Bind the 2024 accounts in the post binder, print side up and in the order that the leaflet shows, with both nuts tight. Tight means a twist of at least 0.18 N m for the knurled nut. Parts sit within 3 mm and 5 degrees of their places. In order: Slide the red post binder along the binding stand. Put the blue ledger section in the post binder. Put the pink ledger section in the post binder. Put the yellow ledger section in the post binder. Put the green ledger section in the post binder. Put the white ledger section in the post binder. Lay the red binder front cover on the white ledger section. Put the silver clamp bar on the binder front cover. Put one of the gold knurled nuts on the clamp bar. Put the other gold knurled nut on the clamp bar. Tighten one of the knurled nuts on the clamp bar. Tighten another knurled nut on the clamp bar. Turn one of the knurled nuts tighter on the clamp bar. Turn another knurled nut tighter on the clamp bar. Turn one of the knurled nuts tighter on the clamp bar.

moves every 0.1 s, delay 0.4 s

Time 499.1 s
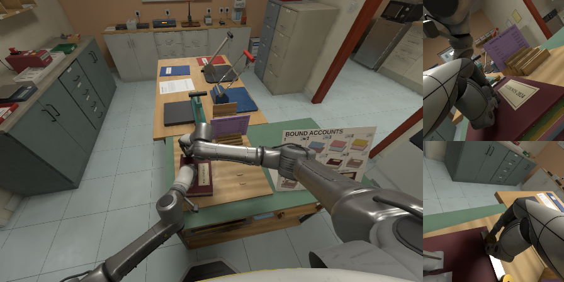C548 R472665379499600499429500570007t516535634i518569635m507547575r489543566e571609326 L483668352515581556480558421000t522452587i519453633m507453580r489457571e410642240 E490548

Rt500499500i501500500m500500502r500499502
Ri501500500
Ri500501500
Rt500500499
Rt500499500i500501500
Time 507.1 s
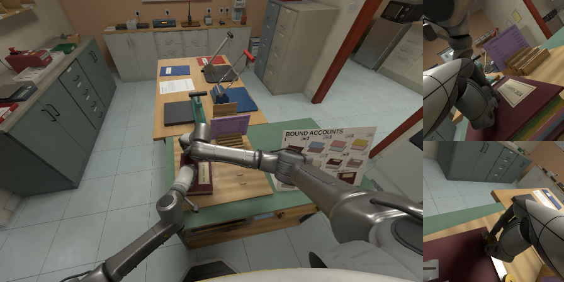C548 R471665381499600500430500572011t516533634i517570636m507549568r489547560e569613324 L483669352515581556480558421000t522452587i519450634m507453580r489457571e410642240 E490548

Rt499494500i500505499m500499506r500498505
Ri499505500r500499506 Li502511495
Rt500498500i500501500m500500506r500499506 Li502510496
Ri499499500m500500506r500499506
Ri500498500m500499506 Li502511495
Rm500500502r500499503 Li502512494
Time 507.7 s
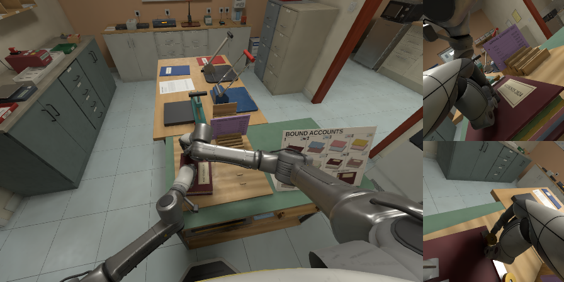C548 R472666381500600500431500572017t515528634i517574635m507548570r489545562e569613323 L482669352515581556480558421000t522452587i519450633m507453580r489457571e410642240 E490548

Rm499500502
R500499500500490500500 Li502510495
R499500499500475500500
R500500500500466500500m500500501
R501499501500463500500
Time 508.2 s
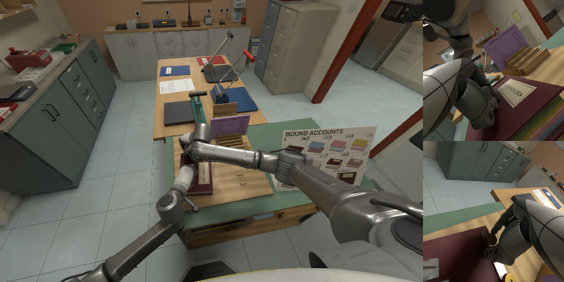C548 R472666381500600500431500572019t514526634i516575635m507547579r489544571e569613323 L483668352515581556480558421000t522452587i519451633m507453580r489457571e410642240 E490548

R502499501500463500500t500501500i500499500
R504499504500463500500t501506499i501496499
R503499508500471500500t501510498i501492498m500500497r500501497 Li502511495
R502499511501485501500t501511498i501491498r500500497 Li501511495
R501498509t501512498i501489498m500500496r500500497 Li501511495
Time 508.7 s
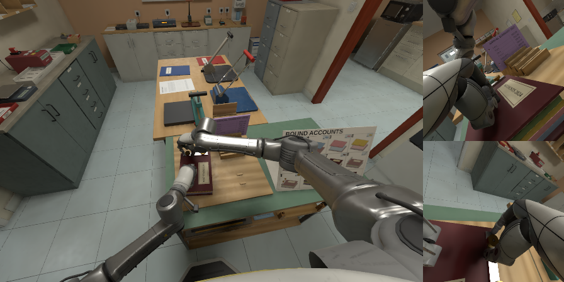C548 R471666380500600500407500537022t514524634i516577635m507547580r489543571e571601332 L482669352515581556480558421000t522452587i519450634m507453580r489457571e410642240 E490548

Rt501513497i501488497m500500497r500500497
Rt501512497r500500497
Rt500510498i501489498r500500499 Li501510496
R501498508502498500500t500502500i501494500m500500502r500500502
Rt499497501i500500501m500499504r500500505
